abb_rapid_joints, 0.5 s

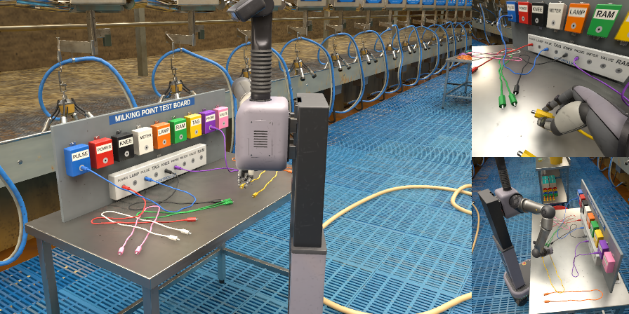R joints 127 68 -64 111 -96 78 43, 137 -373 845, 21 59 -78, 94 -34 0, 4, tips 12 26 105, 15 48 106, 6 37 58, -8 34 52. Torso joints 825. Base. Camera -14 1433 1530, 9 -95 -30, -100 -10 0
MoveAbsJ [126.9,68.4,-63.6,110.6,-95.9,78.2,42.8], vmax, fine, tool0;
g_MoveTo 3.7;
Set_thumb [11.9,26.3,104.6];
Set_index [15.3,48.2,106.5];
Set_middle [5.5,37.1,57.7];
Set_ring [-8.4,33.8,52.2];
Set_torso [825.1];
Set_base [0.0,0.0,0.0];

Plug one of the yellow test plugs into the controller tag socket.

MoveAbsJ [126.8,67.7,-64.2,111.2,-95.9,79.0,42.9], vmax, fine, tool0;
g_MoveTo 0.0;
Set_thumb [14.3,39.9,100.7];
Set_index [15.8,34.9,101.5];
Set_middle [5.5,37.1,54.5];
Set_ring [-8.4,33.8,49.3];
